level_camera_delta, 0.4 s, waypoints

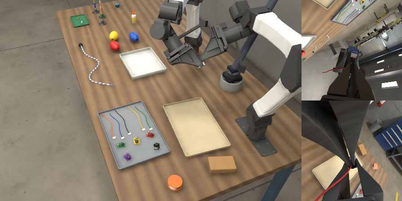R 174 592 832, 52 59 -62, -20 -62 -75, 21. L 185 573 842, -93 37 -8, -18 -63 -76, 6. Camera 834, -1 68 73, 100 2 0

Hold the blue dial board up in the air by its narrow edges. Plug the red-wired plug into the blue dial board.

R500500500500500500495 L503503495499499498500
